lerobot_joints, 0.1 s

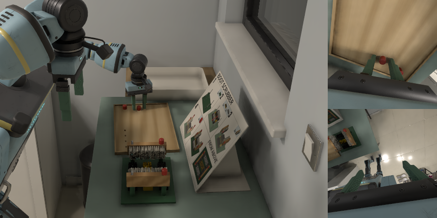R joints 15 142 56 92 -34 110 -135, 352 -251 496, 0 0 -100, 0 -100 0, 110. L joints 103 86 -86 92 88 -78 -63, 421 581 25, 0 0 -100, -93 -36 0, 37. Torso joints 395. Base. Camera 580 -1086 960, -2 87 -49, 100 4 3
{"right_j1.pos": 14.9, "right_j2.pos": 141.9, "right_j3.pos": 55.6, "right_j4.pos": 91.7, "right_j5.pos": -33.9, "right_j6.pos": 110.4, "right_j7.pos": -134.6, "right_grip.pos": 100, "left_j1.pos": 102.6, "left_j2.pos": 86.0, "left_j3.pos": -86.4, "left_j4.pos": 91.8, "left_j5.pos": 88.5, "left_j6.pos": -78.4, "left_j7.pos": -62.9, "left_grip.pos": 34, "t1.pos": 395.4, "forward.pos": 0.0, "left.pos": 0.0, "turn_left.pos": 0.0}

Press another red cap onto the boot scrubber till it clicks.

{"right_j1.pos": 14.9, "right_j2.pos": 141.9, "right_j3.pos": 55.6, "right_j4.pos": 91.7, "right_j5.pos": -33.9, "right_j6.pos": 110.4, "right_j7.pos": -134.6, "right_grip.pos": 100, "left_j1.pos": 102.6, "left_j2.pos": 86.0, "left_j3.pos": -86.4, "left_j4.pos": 91.8, "left_j5.pos": 88.5, "left_j6.pos": -78.4, "left_j7.pos": -62.9, "left_grip.pos": 34, "t1.pos": 395.4, "forward.pos": 0.1, "left.pos": 0.1, "turn_left.pos": 0.0}
